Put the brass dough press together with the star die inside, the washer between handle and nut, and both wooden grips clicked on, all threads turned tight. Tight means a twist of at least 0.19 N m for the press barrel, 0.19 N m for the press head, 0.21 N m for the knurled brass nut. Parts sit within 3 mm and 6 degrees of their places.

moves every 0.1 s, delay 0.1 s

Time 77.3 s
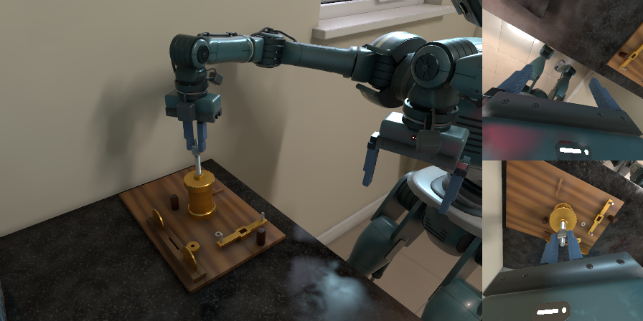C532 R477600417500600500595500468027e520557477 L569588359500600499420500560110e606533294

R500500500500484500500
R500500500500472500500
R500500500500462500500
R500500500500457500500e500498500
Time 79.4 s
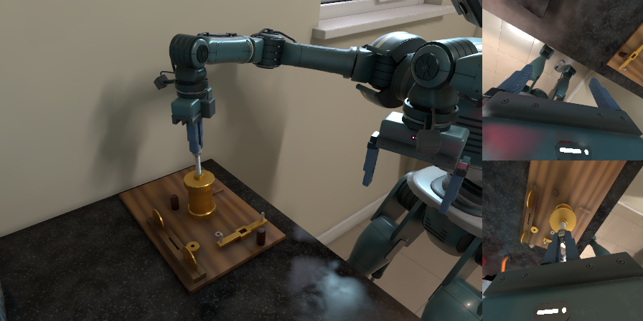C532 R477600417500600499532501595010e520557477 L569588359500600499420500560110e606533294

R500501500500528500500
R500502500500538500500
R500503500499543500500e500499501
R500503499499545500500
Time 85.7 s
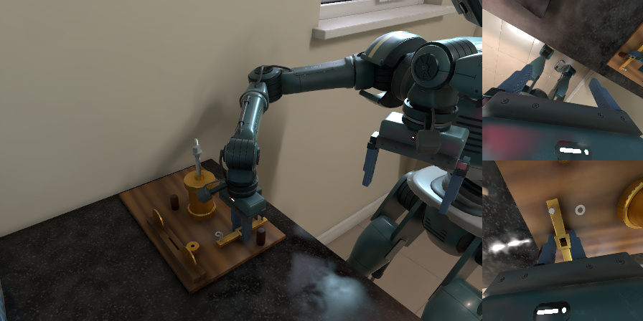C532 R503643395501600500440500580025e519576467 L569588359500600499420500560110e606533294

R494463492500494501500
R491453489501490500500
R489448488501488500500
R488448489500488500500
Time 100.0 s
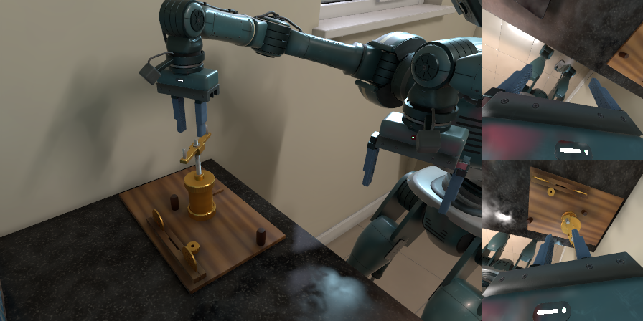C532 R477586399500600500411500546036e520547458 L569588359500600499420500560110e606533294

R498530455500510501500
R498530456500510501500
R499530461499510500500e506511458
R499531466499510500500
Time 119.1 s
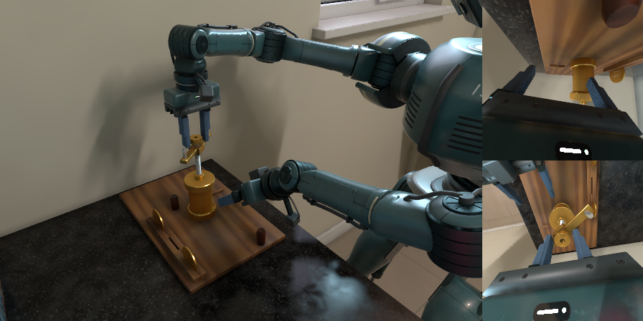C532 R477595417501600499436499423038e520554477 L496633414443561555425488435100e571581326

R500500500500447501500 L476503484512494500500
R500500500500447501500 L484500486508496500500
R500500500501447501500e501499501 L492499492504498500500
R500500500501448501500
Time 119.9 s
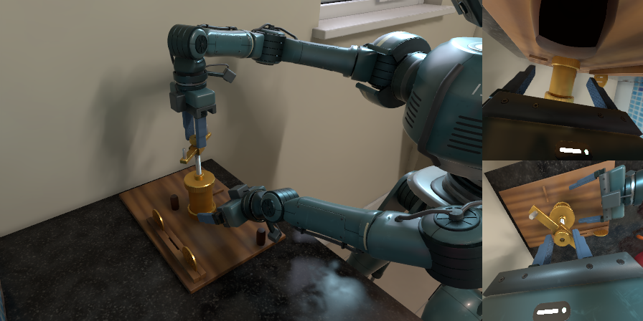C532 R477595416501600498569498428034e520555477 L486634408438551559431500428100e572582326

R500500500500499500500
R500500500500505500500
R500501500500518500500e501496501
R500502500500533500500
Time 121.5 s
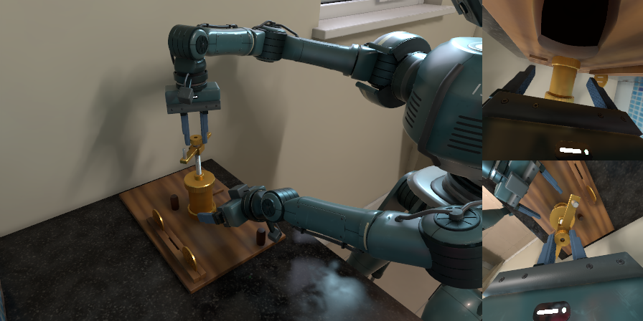C532 R477595417501600499401500488026e520553477 L486634408438551559431500428100e572582326

R500502499499553499500
R500502499499553499500
R500502499499553499500e500498500
R500502499499554499500
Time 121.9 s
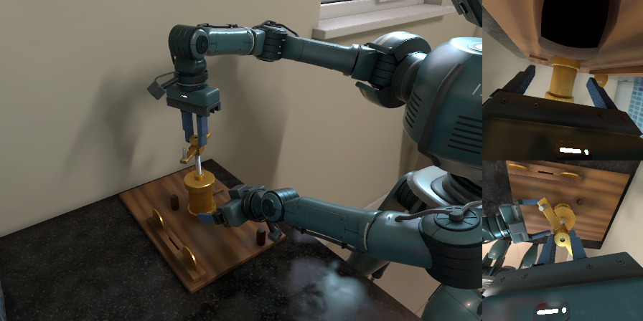C532 R477595417500600499422501563026e520553477 L486634408438551559431500428100e572582326

R500502499499554499500
R499502499499553499500e500498499
R499502499499554499500
R500502499499554499500
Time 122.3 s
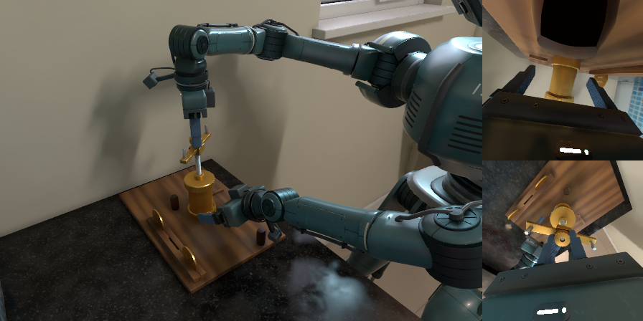C532 R477596417500600499492501600026e521551477 L486634408438551559431500428100e572582326

R500502499499553500500e501499502
R499502500499553500500
R499502500498554500500
R499502500498554500500e501496502
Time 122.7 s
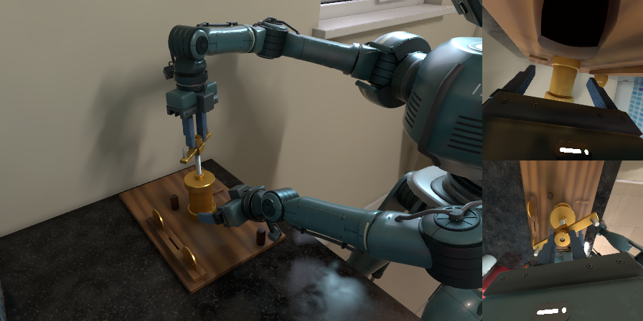C532 R477596417501600499573500568026e521551477 L486634408438551559431500428100e572582326

R499502500499554500500
R500502500499553500500
R500501500499548500500
R500501500499540500500
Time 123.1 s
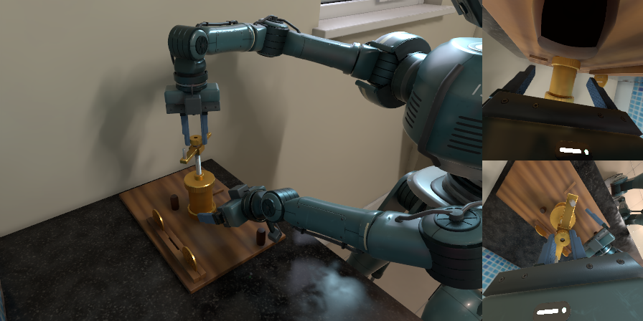C532 R477596416501600499600499495026e521549477 L486634408438551559431500428100e572582326

R500501500500524500500
hold
hold
hold
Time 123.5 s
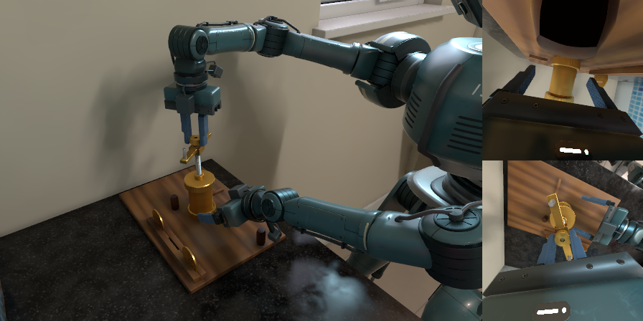C532 R477596416500600498594499467026e521549477 L486634408438551559431500428100e572582326

R500500500500499500511 L494503503
R500500500500495500500 L488506506500499499488
R500500500500482500500e500498500 L482508510e493505523
R500500500500467500500 L480511513e496517527
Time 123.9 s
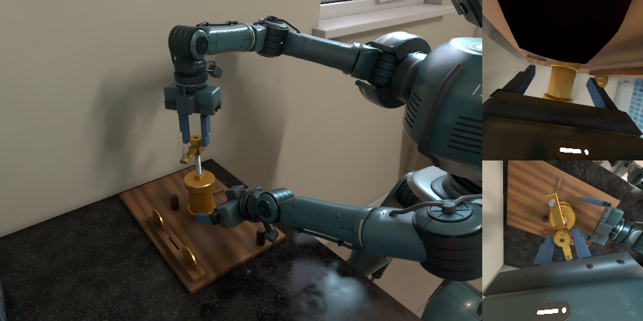C532 R477596416501600498595499470037e521550477 L484635409438552559431500427100e570581329

R500500500500456501500 L481513514
R500500500500450501500 L483512513
R500500500501447500500e500501499 L489509510
R500500500501447500500 L493505506
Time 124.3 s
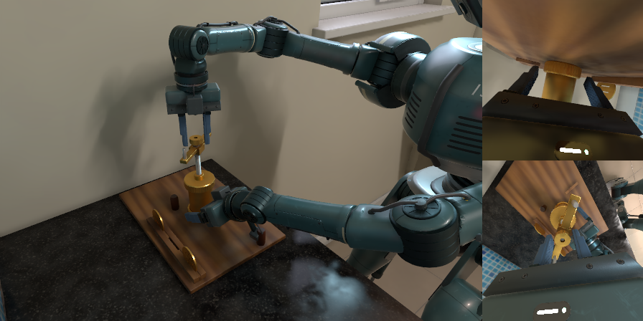C532 R477596417500600498592500540037e521550477 L475640416439552559431501428088e569591344

R500500500500447501500 L496502503
R500500500500447501500 L499501501500500501460
R499500500500447500500e499500498 L500500500500500501460
R500500500501447500500 L500500499500499500460
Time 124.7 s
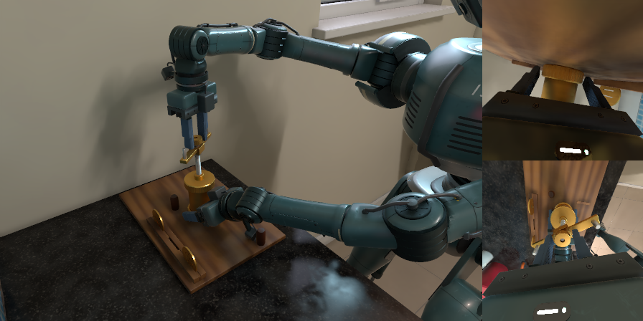C532 R477596417500600498535502594037e521551477 L474641417438551559431501428075e569593346

R500500500501447501500 L499500499500499500460
R500500500500447501500 L500500499500500500490
R500500500500447500500e500500500 L500500499500500500490
R500500500501447500500 L500500499500500500490
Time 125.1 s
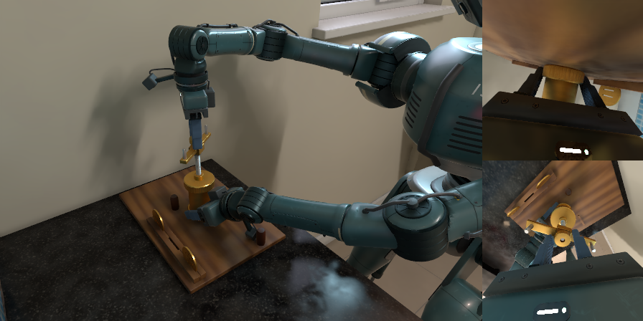C532 R477596417500600498467502594037e520552477 L474641417438551559431500427070e569592346

R500500499501447501500
R500500499500447501500
R500500500500446501500e500500501
R500500500500447500500
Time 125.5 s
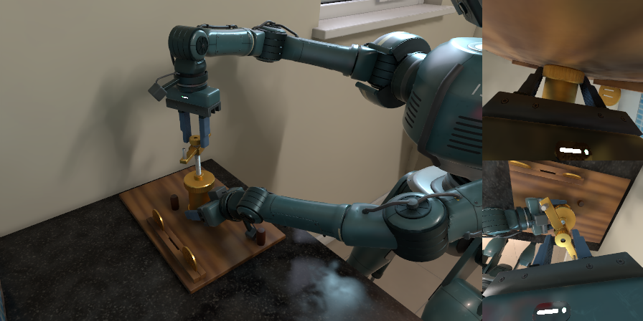C532 R477596416500600498405501532037e520553477 L474641417438551559431500427070e569592346

R500500500501447500500
R500500500501447501500
R500500500500447501500e500500501
R500500500500447501500
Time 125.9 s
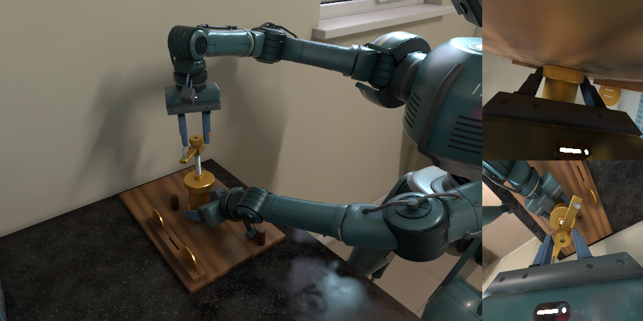C532 R477596416501600499411500454037e520554477 L474641417438551559431500428070e569592346

R500500500500447501500
R500500500501447500500
R500500500501447500500e501499500
R500500499500447501500
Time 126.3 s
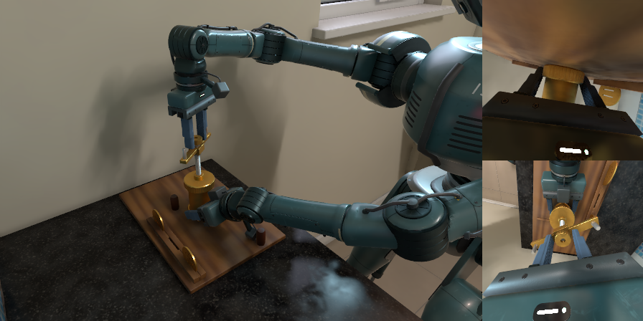C532 R477596417501600499462499408037e520555477 L474641417438551559431500428070e569592346

R500500500500446501500
R500500500500448501500
R500500500500453501500e500500501
R500500500501460500462
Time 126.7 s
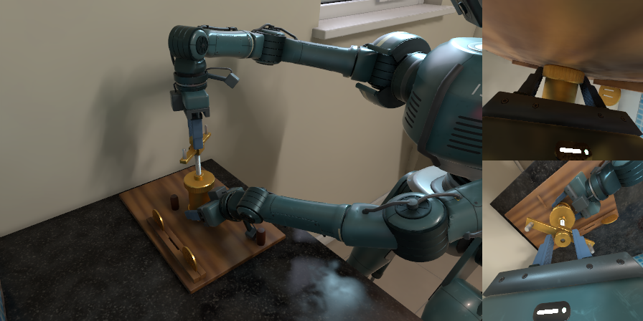C532 R477596417500600498539498408037e520555477 L474641417438551559431500428070e569592345

R500500500501475500500
R500500499500490500500
hold
R500500500500504500500
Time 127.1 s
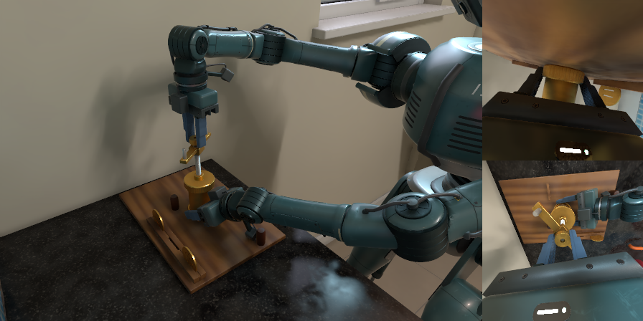C532 R477596417501600499572499431027e520555477 L474641417438551559431500428070e569592346

R500501500500519500500
R500501500499534500500
R500502500499544500500e500498501
R500502500499550499500
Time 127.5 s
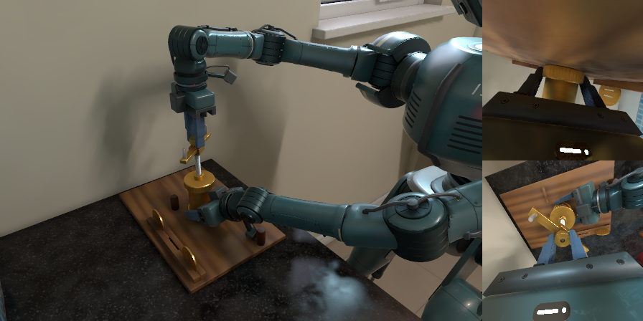C532 R477596417500600499551499414027e520555477 L474641417438551559431500428070e569592346

R500502500499553499500
R500502500499554499500e500497500
R500502500499553499500
R500502500499553499500
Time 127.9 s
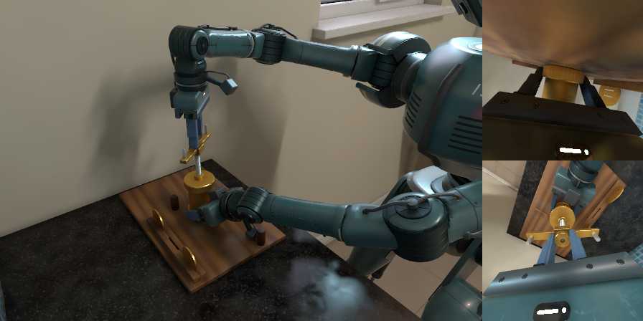C532 R477596417500600499466499406027e520554477 L474641417438551559431500428070e569592346

R500502500499553499500
R500502500499553500500e500499501
R500502500499554500500
R500502500499554500500
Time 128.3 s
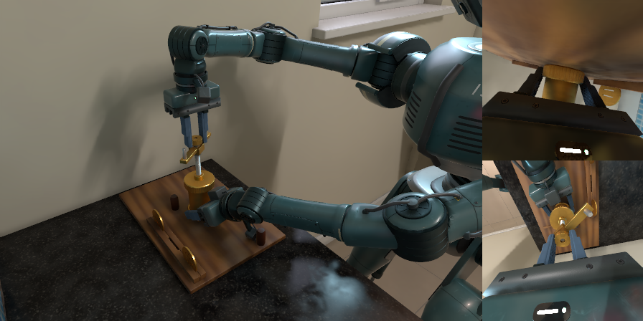C532 R477596416501600499409500459027e520553477 L474641417438551559431500427070e569592346

R500502500499553500500e501498502
R500502500499553500500
R500502500499554500500
R500502500499553499500e501498502
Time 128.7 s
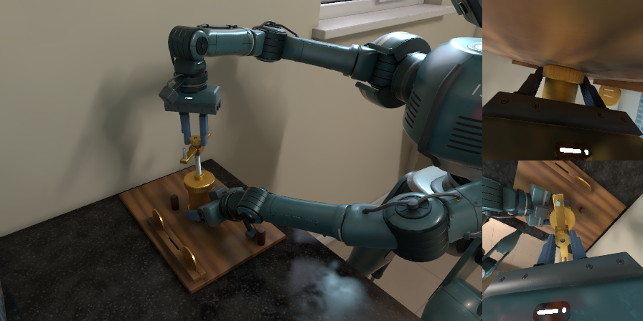C532 R477596416500600499407501537027e520553477 L474641417438551559431500427070e569592345

R500502500499553499500
R500502500499554499500
R500502500499554499500
R500502500499553499500e501497501
